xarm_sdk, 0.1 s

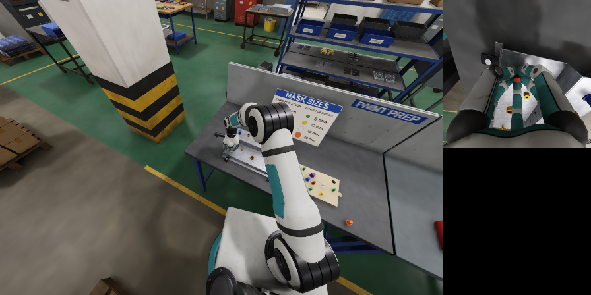R 593 281 52, 0 -4 -100, 56 -83 3, 9, tips 0 -14 147, 13 -5 147, 7 10 147, -7 9 148, -12 -3 148. Base. Camera 15 207 865, 57 14 -81, 24 -97 0
arm.set_servo_cartesian([592.7, 281.3, 51.7, 178.3, 1.1, 34.1])
arm.set_gripper_position(49)
arm.move_thumb(0.0, -13.5, 147.1)
arm.move_index(13.3, -4.8, 146.9)
arm.move_middle(7.4, 10.0, 147.1)
arm.move_ring(-6.8, 9.4, 148.0)
arm.move_little(-11.6, -3.3, 147.8)
base.move(0.0, 0.0, 0.0)

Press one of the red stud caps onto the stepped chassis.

arm.set_servo_cartesian([592.9, 281.1, 55.5, 178.3, 1.2, 34.1])
arm.set_gripper_position(52)
arm.move_thumb(0.0, -14.5, 146.1)
arm.move_index(13.5, -4.3, 146.5)
arm.move_middle(6.9, 10.3, 146.7)
arm.move_ring(-7.0, 8.6, 147.4)
arm.move_little(-12.0, -3.4, 147.4)
